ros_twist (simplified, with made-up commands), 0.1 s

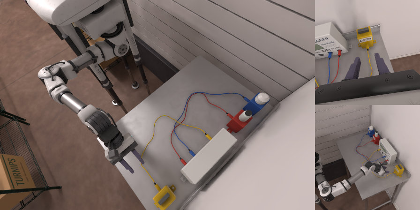R 787 -329 161, 73 -5 -68, -6 -100 2, 40. Base. Camera 920 -255 803, -37 23 -90, 69 72 -10

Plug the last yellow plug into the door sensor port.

finished: true
